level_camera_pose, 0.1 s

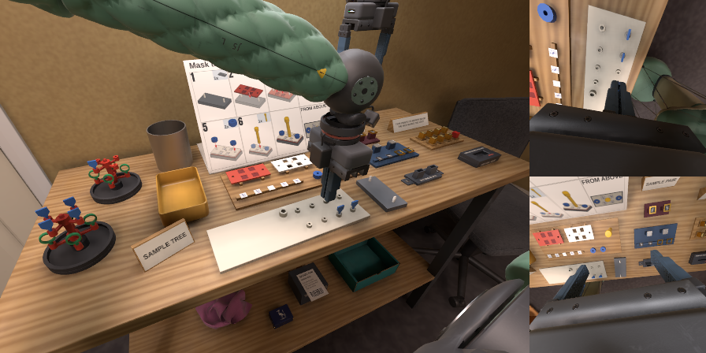R 225 124 623, 0 100 0, 88 0 48, 110. L 124 306 368, 0 100 0, 41 0 -91, 2. Camera 391, 0 58 81, 100 0 0
R556531406500600500588500548110 L531576342500600500541500409002

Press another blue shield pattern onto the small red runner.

L528565342500600500541500409000
